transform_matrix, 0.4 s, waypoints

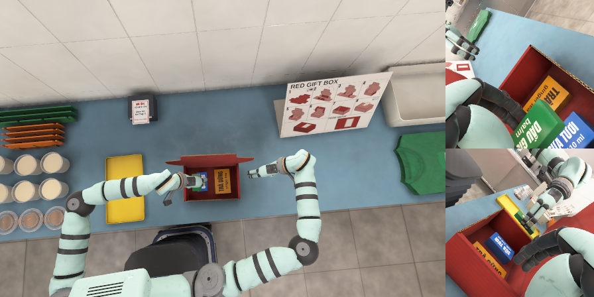R 445 -448 952, 0 26 -97, 1 97 26, 53, tips 13 6 104, 18 72 106, 3 72 106. L 447 -195 929, 13 0 -99, 6 100 1, 31, tips 13 -17 104, 17 -60 105, 3 -61 105. Base. Camera 343 -296 1990, 21 -2 -98, -12 -99 0
right matrix: -1.000 0.005 0.004 0.445 0.006 0.966 0.259 -0.448 -0.003 0.259 -0.966 0.952; gripper: 0.053; thumb: 0.013 0.006 0.104; index: 0.018 0.072 0.106; middle: 0.003 0.072 0.106
left matrix: -0.990 0.063 0.127 0.447 0.064 0.998 0.000 -0.195 -0.126 0.008 -0.992 0.929; gripper: 0.031; thumb: 0.013 -0.017 0.104; index: 0.017 -0.060 0.105; middle: 0.003 -0.061 0.105
base: 0.000 0.000 0.000

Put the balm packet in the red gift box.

right matrix: -1.000 0.005 0.006 0.445 0.006 0.965 0.260 -0.448 -0.004 0.260 -0.965 0.953; gripper: 0.052; thumb: 0.013 0.007 0.104
left matrix: -0.987 0.072 0.142 0.447 0.071 0.997 -0.011 -0.292 -0.142 -0.001 -0.990 0.907; gripper: 0.017; thumb: 0.014 -0.029 0.102; index: 0.017 -0.052 0.103; middle: 0.003 -0.057 0.104
